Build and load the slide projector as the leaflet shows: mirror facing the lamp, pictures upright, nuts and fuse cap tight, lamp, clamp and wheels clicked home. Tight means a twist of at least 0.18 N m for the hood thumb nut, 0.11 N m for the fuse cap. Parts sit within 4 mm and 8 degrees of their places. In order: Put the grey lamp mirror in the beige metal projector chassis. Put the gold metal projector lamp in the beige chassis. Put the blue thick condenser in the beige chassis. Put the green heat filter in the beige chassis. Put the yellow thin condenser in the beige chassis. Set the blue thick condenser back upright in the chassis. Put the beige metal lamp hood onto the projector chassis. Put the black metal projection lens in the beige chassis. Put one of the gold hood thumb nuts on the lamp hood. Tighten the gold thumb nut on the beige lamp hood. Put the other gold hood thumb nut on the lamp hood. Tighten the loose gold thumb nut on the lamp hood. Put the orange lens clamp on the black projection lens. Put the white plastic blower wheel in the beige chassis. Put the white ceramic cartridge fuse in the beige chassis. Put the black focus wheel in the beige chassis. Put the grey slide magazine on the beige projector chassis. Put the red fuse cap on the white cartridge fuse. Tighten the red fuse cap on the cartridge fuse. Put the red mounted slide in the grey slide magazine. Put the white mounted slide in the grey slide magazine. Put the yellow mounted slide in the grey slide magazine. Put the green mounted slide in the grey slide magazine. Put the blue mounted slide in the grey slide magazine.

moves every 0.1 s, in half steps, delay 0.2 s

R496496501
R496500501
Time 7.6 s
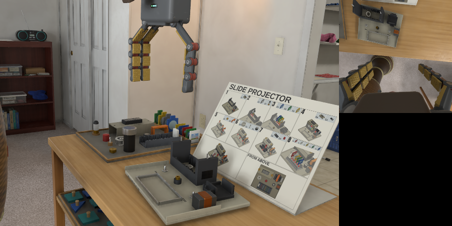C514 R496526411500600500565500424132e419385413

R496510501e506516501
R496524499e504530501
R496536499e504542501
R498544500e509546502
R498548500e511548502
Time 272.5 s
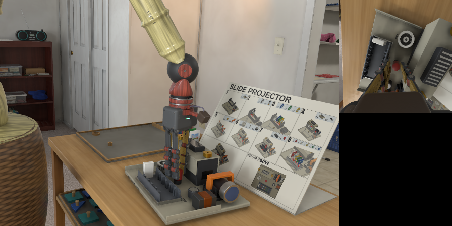C514 R509592464500600499552501585030e444441460

R496496501500476498500
hold
hold
R498496499
hold
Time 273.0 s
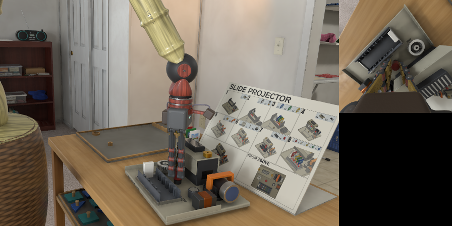C514 R509592464501600499526501597024e444440460

hold
R498496499500504500500
R498496499500540500500
R498496499500582500500
R495496497500602500500
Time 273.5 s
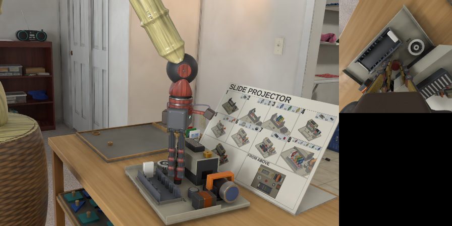C514 R509592464501600499537500593023e444440460

R495496497500606500500
R495496497500608500500
R493496497500608500500
R493496497500606500500
R491496498500608500500
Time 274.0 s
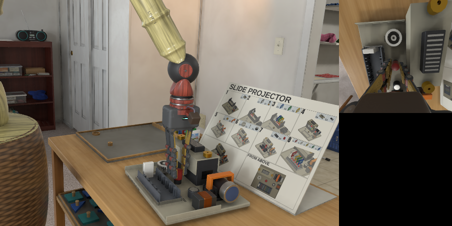C514 R510592465500600499598500521023e444441460

R491496498500608500500
R489496498500608500500
R489496498500608502500
R489496498500608502500
R490496500499608502500
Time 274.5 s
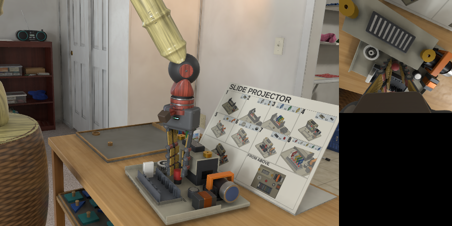C514 R510592464500600499571500429023e444441460

R488496501500602502500
R488496501500566502500
R488496501500526502500
hold
hold
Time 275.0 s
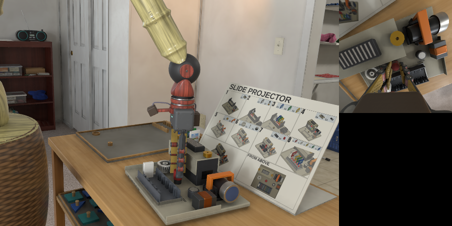C514 R510592464500600499509500400023e444441460

R496496501500500500500
hold
hold
hold
R498498500
hold
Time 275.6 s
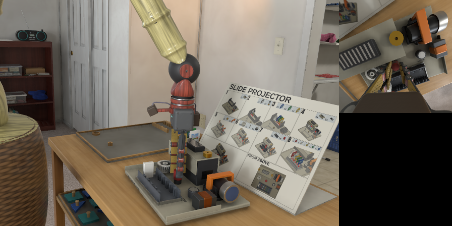C514 R510592464500600499509499400023e445441460

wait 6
R498496500500500500510
R498496500500500500507
hold
hold
hold
hold
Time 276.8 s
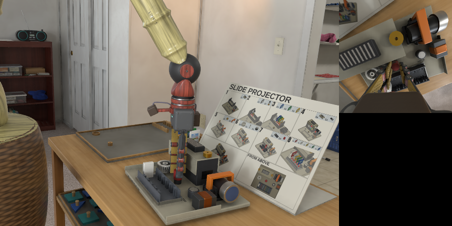C514 R510592464500600499509499400024e445441460

R496498499500498500500
R492496500500466502500
R488496501500424502500
R492496502500400500500
R496496501500394500500
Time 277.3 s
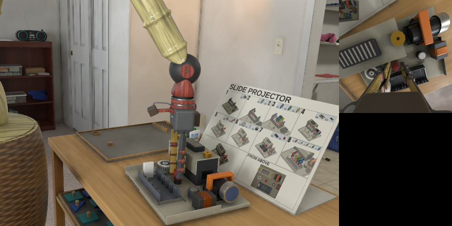C514 R509592464499600500527500404030e445441460

R498496499500394500500
R498498499500394500500
R498498499500394500500
R498496500500394500500
R498496500500394500500
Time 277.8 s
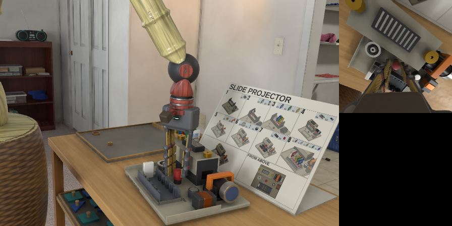C514 R509593464499600499596500470030e445441460

R498496500500394500500
R498496500500396500500
R498496500500396500500
R498496500500394500500
R498496500500398500470
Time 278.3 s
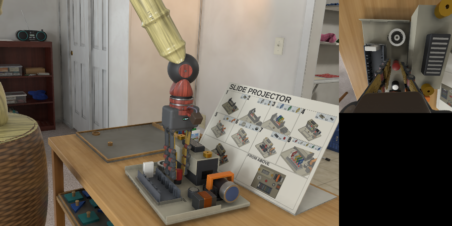C514 R509592464500600499583501556030e444441460

R498496499500430500500
hold
hold
R498496500500500498500
hold
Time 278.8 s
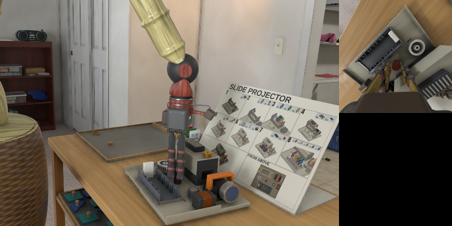C514 R509592464500600499526501597030e444441460

R498496499500500500500
hold
R498496499500502500500
R498496499500536500500
R498496499500578500500
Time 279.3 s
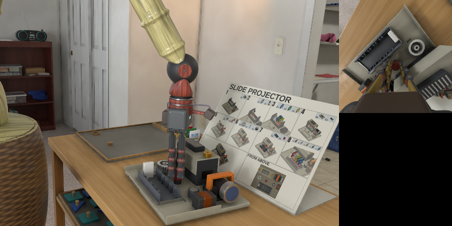C514 R509592464501600499526501597024e444441460

R498496499500600498500
R495496497500606498500
R495496497500608500500
R493496497500608500500
R493496497500608500500
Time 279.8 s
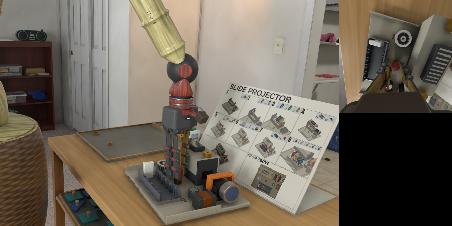C514 R509592465501600499586500551023e444441460

R491496498500608500500
R491496498500608500500
R491496498500608502500
R489496498500608502500
R489496498500608500500
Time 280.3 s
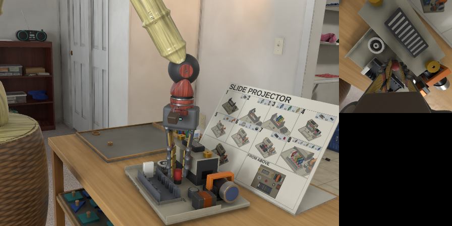C514 R510593465500600499589499455023e444441460

R490496500500606500500
R490496500500604502510
R490496500500572502506
R490496502500530502500
R490496502
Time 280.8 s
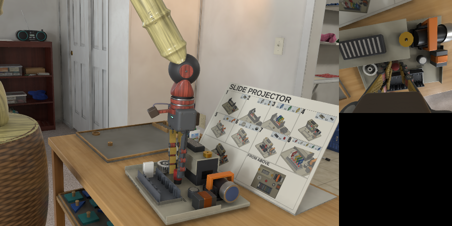C514 R510593464500600500514500401023e444441460

R496498501500498500500
R498498500500464500500
R498498500500422502500
R498496499500400502500
R498498499500394500500
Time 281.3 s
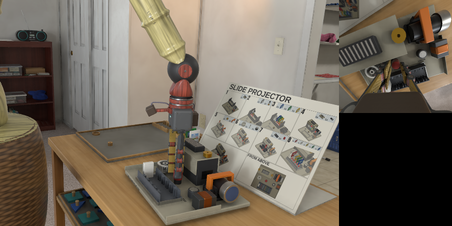C514 R509592465499600500527500404029e445441460

R498496500500394498500
R498496500500394500500
R498496500500394500500
R498496500500394500500
R498496500500394500500
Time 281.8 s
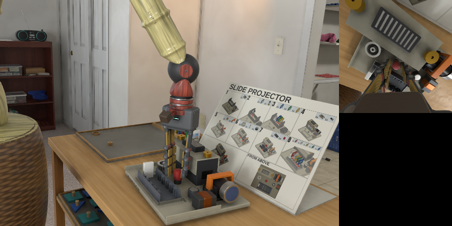C514 R509592464499600499596500470029e445441460

R498496499500396500500
R498498499500396500500
R498496500500394500500
R498496500500394500500
R498496500500398500470
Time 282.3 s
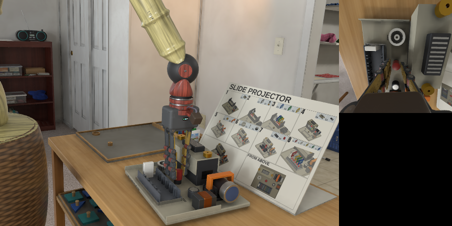C514 R509593464500600498577501564029e444441460

R498496500500430500500
R498496500500472500500
hold
hold
hold
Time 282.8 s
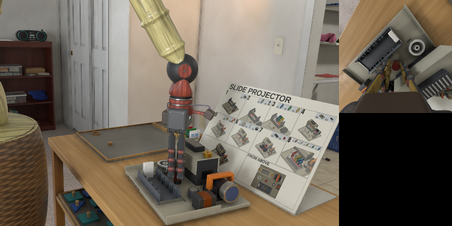C514 R509593464501600499526501597026e444441460

hold
hold
R498496499500504500500
R498496499500536500500
R498496499500578500500
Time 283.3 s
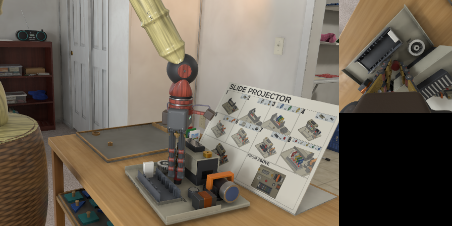C514 R509593464501600499525501597023e444441460

R497496497500602500500
R495496497498606500500
R495496497498606500500
R493496497498608500500
R493496497498608500500
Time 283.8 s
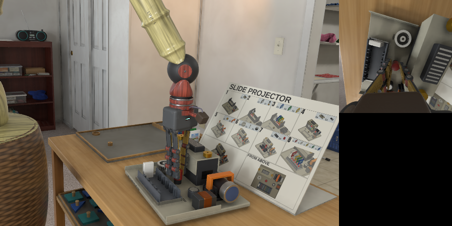C514 R509593465500600499586500551023e444441460

R491496498500608500500
R491496498500608500500
R489496498500608502500
R489496498499608502500
R489496498499606502500
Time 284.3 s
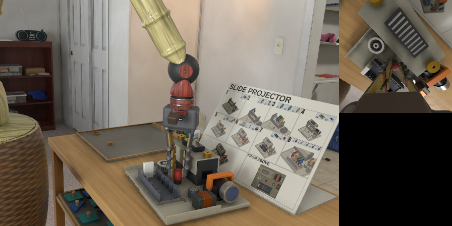C514 R510593465500600499589499455023e444441460

R489496498500584502500
R488496501500556502500
R488496501500540502500
R488496501500536502500
R488496501500538502500
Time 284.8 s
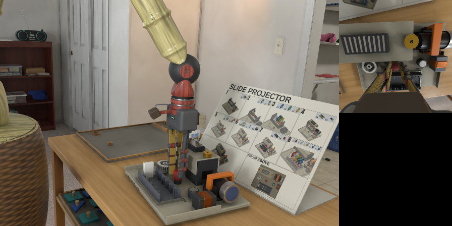C514 R510593464500600499535499406023e444441460

R488496501500536502500
R488496501500524502500
hold
hold
R496496501500500500500
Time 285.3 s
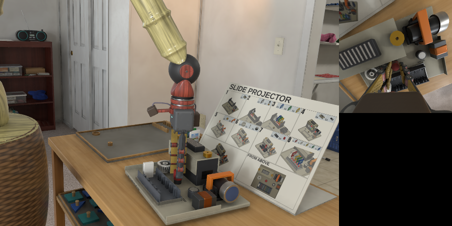C514 R510593464500600499509499400023e444441460

hold
hold
hold
R498498500
hold
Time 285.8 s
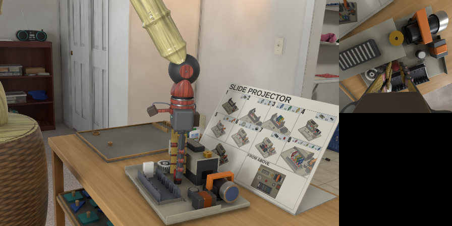C514 R510593464500600499509499400023e445441460

hold
hold
hold
R498496500500500500510
R498496500500500500507
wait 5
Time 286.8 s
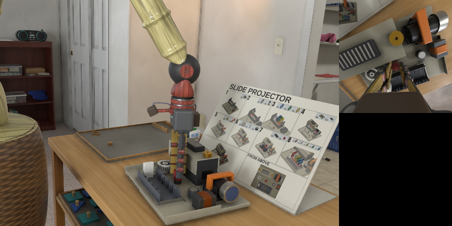C514 R510593464500600499509499400025e445441460

hold
R494496499500482502500
R490496500500440502500
R490496500500406502500
R492496502500396500500
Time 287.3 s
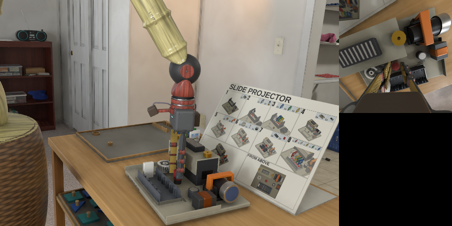C514 R509593464499600499529500404030e445441460

R496496501500394500500
R498498499500394500500
R498498500500394500500
R498496500500394500500
R498496500500394500500
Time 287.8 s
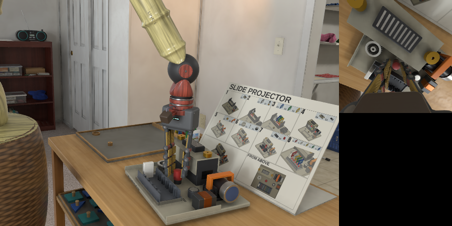C514 R509593464500600499596500472030e445441460

R498496499500396500500
R498496499500396500500
R498496500500394500500
R498496500500394500500
R500496500500394500500
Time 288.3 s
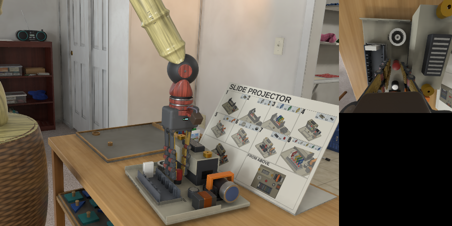C514 R509593464500600499575501566030e444441460

R500496500500414500470
R498498500500456500500
hold
hold
hold
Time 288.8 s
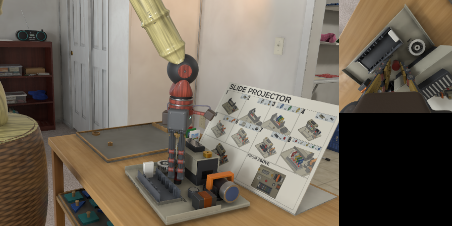C514 R509593464501600499525500597025e444441460

hold
hold
hold
R498494499500522500500
R498494499500566500500
